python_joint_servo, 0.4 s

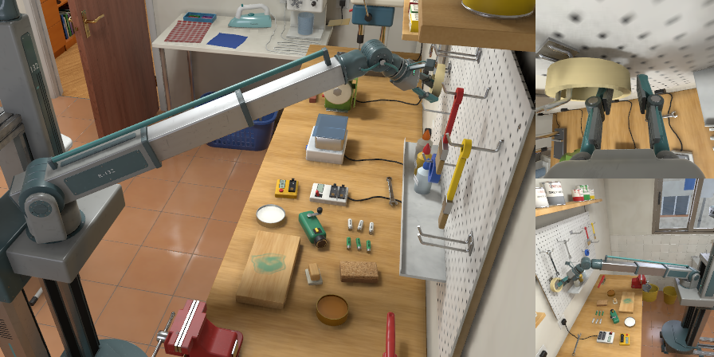R joints -25 108 251 251 -1 -52 45, 1049 471 485, 75 35 -56, -6 -82 -58, 30. Torso joints 709. Base. Camera 897 -977 1199, -18 78 -60, 97 22 0
arm.servo_j([-0.442, 1.881, 0.251, 0.251, -0.011, -0.908, 0.783])
arm.gripper.move(0.030)
torso.move(0.709)
base.move(0.000, 0.000, 0.000)

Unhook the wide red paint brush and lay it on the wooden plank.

arm.servo_j([-0.461, 1.899, 0.233, 0.233, -0.030, -0.927, 0.804])
arm.gripper.move(0.040)
